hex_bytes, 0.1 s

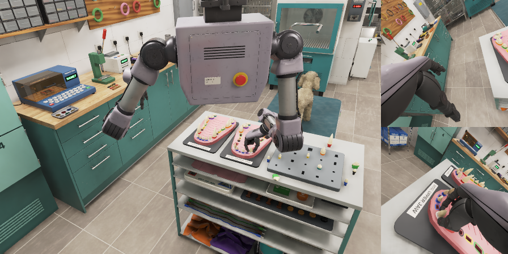R 289 873 1167, -1 100 -2, -88 0 48, 6, tips 14 31 124, 22 61 125, 5 45 62, -12 43 55, -28 40 51. L -295 625 1314, 0 100 0, 1 0 -100, 96, tips 15 12 123, 26 -105 124, 5 -106 125, -16 -106 122, -40 -102 103. Base. Camera 922, -3 52 85, 100 5 0

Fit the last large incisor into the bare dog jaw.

800800800800800800EC07FC7EE80380180F805800800800800800800800800800800800800800800800000800800800800800800800800800800800800800800800800800800
